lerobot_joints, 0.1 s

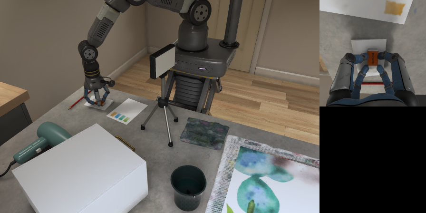R joints 40 62 79 0 39 3, 369 -289 17, 0 0 -100, 73 -68 -1, 29, tips 0 -21 123, 22 0 123, 0 22 123, -22 0 122. Torso joints 249. Camera 1030 334 625, -72 -36 -59, -44 90 -1
{"j1.pos": 39.7, "j2.pos": 62.2, "j3.pos": 79.4, "j4.pos": 0.0, "j5.pos": 38.7, "j6.pos": 3.3, "grip.pos": 23, "thumb_x.pos": 0.0, "thumb_y.pos": -21.1, "thumb_z.pos": 123.0, "index_x.pos": 22.1, "index_y.pos": 0.0, "index_z.pos": 122.9, "middle_x.pos": 0.0, "middle_y.pos": 21.6, "middle_z.pos": 122.7, "ring_x.pos": -21.7, "ring_y.pos": 0.0, "ring_z.pos": 122.5, "t1.pos": 248.9}

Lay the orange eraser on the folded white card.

{"j1.pos": 39.7, "j2.pos": 62.2, "j3.pos": 79.4, "j4.pos": 0.0, "j5.pos": 38.7, "j6.pos": 3.3, "grip.pos": 12, "thumb_x.pos": 0.0, "thumb_y.pos": -16.1, "thumb_z.pos": 121.0, "index_x.pos": 15.1, "index_y.pos": 0.0, "index_z.pos": 120.9, "middle_x.pos": 0.0, "middle_y.pos": 15.6, "middle_z.pos": 120.7, "ring_x.pos": -15.8, "ring_y.pos": 0.0, "ring_z.pos": 120.5, "t1.pos": 248.9}
